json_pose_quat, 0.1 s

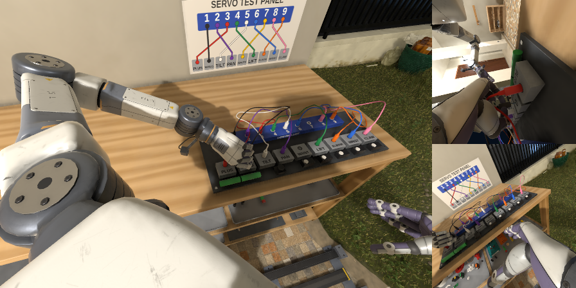R 426 -143 106, -21 82 -53, 98 15 -15, 96, tips 15 -12 123, 21 106 124, 4 106 125, -13 107 122, -28 104 102. L 439 185 57, 74 -41 -54, 46 89 -4, 1, tips 16 -34 106, 18 -56 108, 6 -46 63, -11 -43 56, -22 -42 51. Base. Head 40 50. Camera 109 49 523, 49 41 -77, 64 -77 0
{"right": {"position": [0.426, -0.143, 0.106], "rotation": [0.407, -0.596, -0.640, -0.263], "gripper": 0.096, "thumb": [0.015, -0.012, 0.123], "index": [0.021, 0.106, 0.124], "middle": [0.004, 0.106, 0.125], "ring": [-0.013, 0.107, 0.122], "little": [-0.028, 0.104, 0.102]}, "left": {"position": [0.439, 0.185, 0.057], "rotation": [0.463, 0.197, 0.854, -0.133], "gripper": 0.001, "thumb": [0.016, -0.034, 0.106], "index": [0.018, -0.056, 0.108], "middle": [0.006, -0.046, 0.063], "ring": [-0.011, -0.043, 0.056], "little": [-0.022, -0.042, 0.051]}, "base": [0.000, 0.000, 0.000], "head": [0.696, 0.874]}

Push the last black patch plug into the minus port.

{"left": {"position": [0.439, 0.186, 0.055], "rotation": [0.462, 0.197, 0.854, -0.133], "gripper": 0.000, "thumb": [0.019, -0.049, 0.098], "index": [0.021, -0.041, 0.100]}, "head": [0.694, 0.873]}
